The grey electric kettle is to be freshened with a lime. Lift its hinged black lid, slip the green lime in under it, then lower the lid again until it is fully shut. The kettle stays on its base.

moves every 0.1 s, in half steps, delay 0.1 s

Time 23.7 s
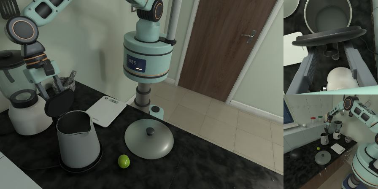C537 R435597359529594483451500413044e464500441

R484432509
R485408505502502501500
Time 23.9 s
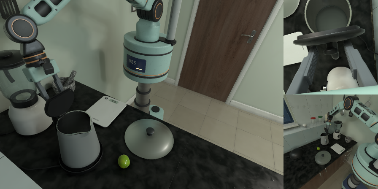C537 R435595360529594483451500413044e464499442

R514412480503508503500
R553434452506512507500
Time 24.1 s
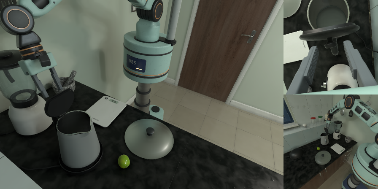C537 R433588360529594483451500413044e464496443

R588470432510516508500
R604500423509518510500
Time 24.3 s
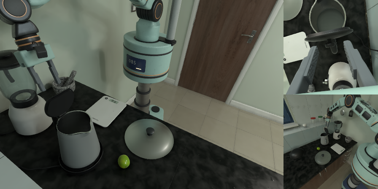C537 R435582357527595484448500414044e467494442

R614526429511518511500
R614544440508520512500
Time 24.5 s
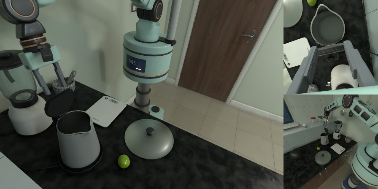C537 R444581351524596486444502417044e473495438

R607562452509520510500
R601576463508522512533
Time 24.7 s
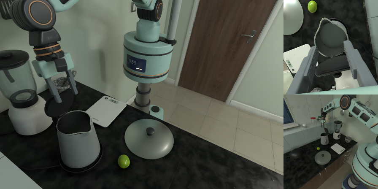C537 R454584345521597487440502420044e480497434

R598588476511522511500
R596594487508520512500
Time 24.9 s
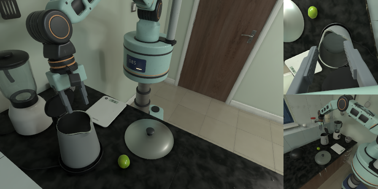C537 R462590342517598489435502424044e486499431

R593604494509518510500
R592608500509518510500
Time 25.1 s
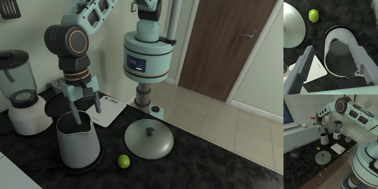C537 R470598341513599491430502428073e492502428

R588612507509518510500
R585612508507518509500
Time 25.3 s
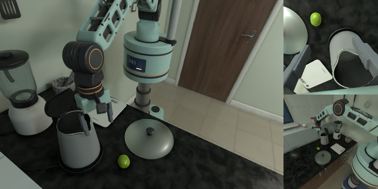C537 R477607340510599493427502432077e497505425

R578618510507516509500
R572620509507516509500
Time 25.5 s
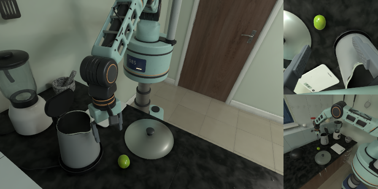C537 R484616341507600495423502436077e503510423

R563620510507516509500
R553616508507514509500
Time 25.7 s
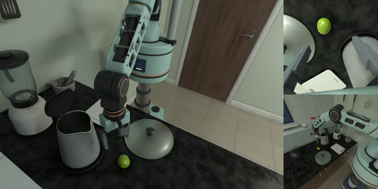C537 R489624341505600496421502439077e508515420

R534596507506510507500
R520572504503508503500
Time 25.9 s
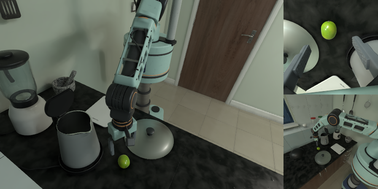C537 R495636342502600499418501443077e512522418

R509540504
R505520504
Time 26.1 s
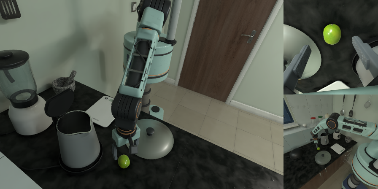C537 R497643342500600500416500445077e514528417

hold
hold
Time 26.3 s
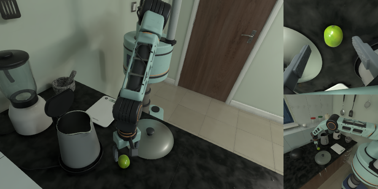C537 R498645342500600500416500446077e514530417

hold
hold
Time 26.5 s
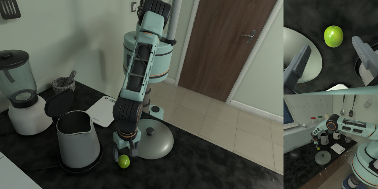C537 R498646342500600500416500446077e514530417

hold
R500498500
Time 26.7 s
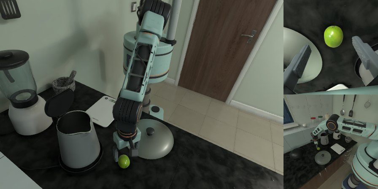C537 R498646342500600500416500446077e514530417

R499498502
R500498506
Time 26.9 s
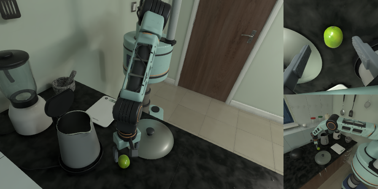C537 R498646342500600500416500446077e514530417

R500498504
R504500501
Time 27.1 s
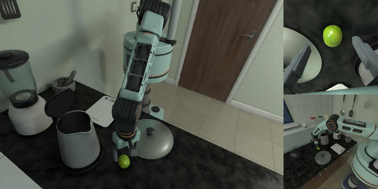C537 R497645343500600500415500447077e514530417

hold
R504498500
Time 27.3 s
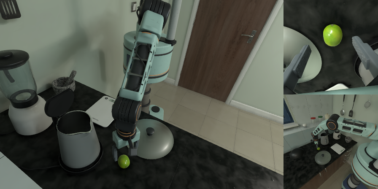C537 R497646343500600500416500446077e514530417

hold
R498504499
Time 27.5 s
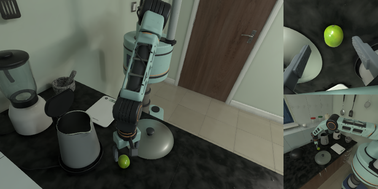C537 R498646343500600500416500446077e515530417

R490516503
R490532504
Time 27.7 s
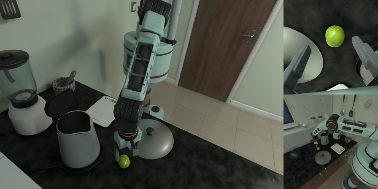C537 R499646342500600500416500446077e515530417

R487550506
R490564504
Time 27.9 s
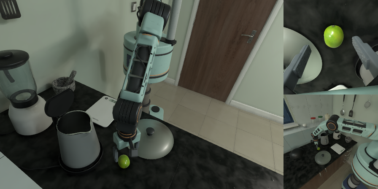C537 R498648343500600500416500446077e514532417

R491572505
R497564503
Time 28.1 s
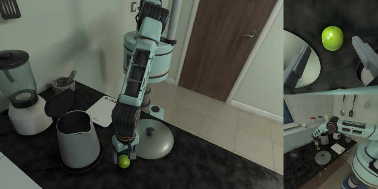C537 R496653343500600500416500446077e513536417

R499552504
R500534500
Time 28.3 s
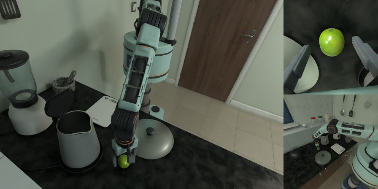C537 R496659344500600500416500446077e512541417

R500520500
hold
